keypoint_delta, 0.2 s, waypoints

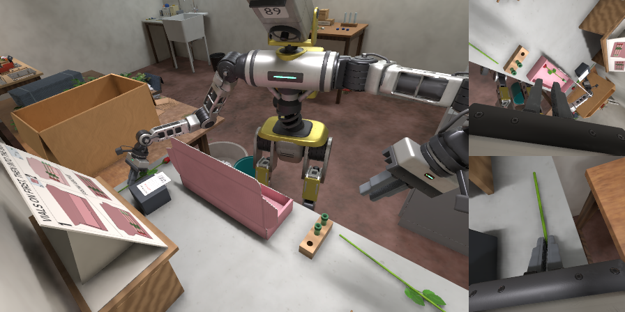R -534 718 778, -43 78 -45, -72 0 70, 5. L 234 392 342, -55 80 23, -80 -59 12, 17. Base. Camera 1535, -7 62 78, 99 11 0

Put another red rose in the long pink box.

R500492500497500503503500497 L500500500 B500500500
